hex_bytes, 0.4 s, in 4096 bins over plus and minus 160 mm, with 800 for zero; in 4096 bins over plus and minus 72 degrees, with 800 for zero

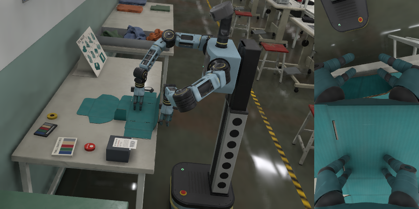R -35 1010 1806, 0 100 0, -5 0 -100, 74, tips 18 -45 131, 19 45 131, -19 46 131, -19 -45 131. L 135 1000 1589, 0 100 0, -27 0 -96, 46, tips 19 31 115, 19 -31 115, -19 -31 115, -19 31 115. Base. Camera 1807, 4 48 87, 100 -8 0

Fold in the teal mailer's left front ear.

8028057FE8008008005D880080080080080080080080D7F58007F17F762C97C7F17FF801C0196A800800800800800800800800800800800800800800800
